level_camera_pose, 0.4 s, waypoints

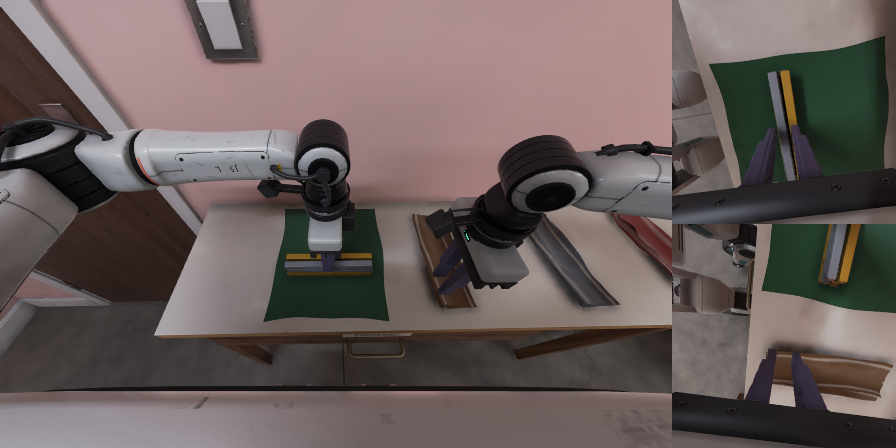R 208 408 179, 0 100 0, 0 0 100, 24. L -15 419 233, 0 100 0, 1 0 100, 24. Base. Head 0 52. Camera 1275, 0 79 61, 100 0 0
R552602295500600500500500600024 L496605308500600500501500600024 B500500500 E500500

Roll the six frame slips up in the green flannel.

R552602295500600500499500600024 L496604310500600500502500600050
